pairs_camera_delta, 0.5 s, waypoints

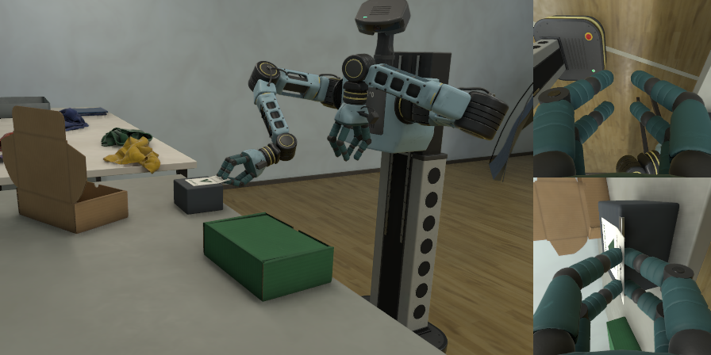R -125 -1 1440, -84 42 -35, 29 88 39, 0, tips 19 -6 130, 19 6 130, -19 6 130, -19 -6 130. L 212 -64 1274, -7 94 33, -89 9 -45, 16, tips 19 16 131, 19 -16 131, -19 -16 131, -19 16 131. Base. Camera 1210, 2 -97 -24

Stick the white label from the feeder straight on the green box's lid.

R: position x=+28 y=-70 z=-4 rotation rx=+2.7 ry=+1.2 rz=-4.9 thumb thumb_x=+0 thumb_y=+12 thumb_z=-7 index index_x=+0 index_y=-16 index_z=-9 middle middle_x=+0 middle_y=-16 middle_z=-10 ring ring_x=+0 ring_y=+16 ring_z=-9 | L: position x=+0 y=+0 z=+0 rotation rx=+0.0 ry=+0.0 rz=+0.0 thumb thumb_x=+0 thumb_y=+0 thumb_z=+0 index index_x=+0 index_y=-1 index_z=+0 middle middle_x=+0 middle_y=-1 middle_z=+0 | base forward=+0 left=+0 turn_left=+0.0
